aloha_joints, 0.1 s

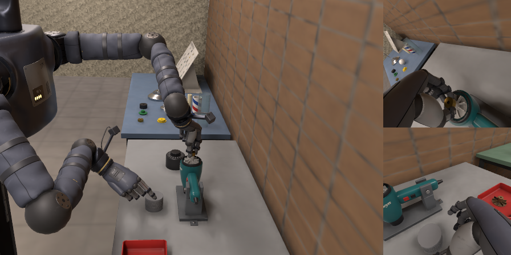R joints 43 24 -96 121 -11 -97 148, 418 2 86, 42 49 -77, 76 -65 0, 57, tips 15 -3 125, 15 96 125, 6 43 75, -10 40 66, -22 39 59. L joints 94 16 -113 88 73 -98 144, 557 127 169, 0 0 -100, -32 -95 0, 12, tips 15 -33 123, 24 -60 125, 6 -60 124, -9 -40 61, -21 -39 55. Torso joints 740. Camera 612 -1001 735, -5 92 -39, 100 8 5
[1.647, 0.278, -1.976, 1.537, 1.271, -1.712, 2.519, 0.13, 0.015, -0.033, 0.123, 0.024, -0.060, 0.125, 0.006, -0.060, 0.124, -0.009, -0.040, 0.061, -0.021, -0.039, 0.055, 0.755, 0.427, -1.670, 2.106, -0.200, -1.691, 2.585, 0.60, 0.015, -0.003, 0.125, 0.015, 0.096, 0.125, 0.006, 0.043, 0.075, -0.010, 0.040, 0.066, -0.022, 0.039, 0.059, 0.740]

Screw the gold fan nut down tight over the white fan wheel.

[1.710, 0.388, -2.046, 1.745, 1.074, -1.496, 2.223, 0.00, 0.018, -0.062, 0.110, 0.021, -0.045, 0.119, 0.005, -0.048, 0.118, -0.010, -0.040, 0.058, -0.021, -0.039, 0.053, 0.756, 0.426, -1.668, 2.107, -0.197, -1.693, 2.583, 0.60, 0.015, -0.003, 0.125, 0.015, 0.096, 0.125, 0.006, 0.044, 0.074, -0.010, 0.040, 0.065, -0.022, 0.039, 0.059, 0.739]
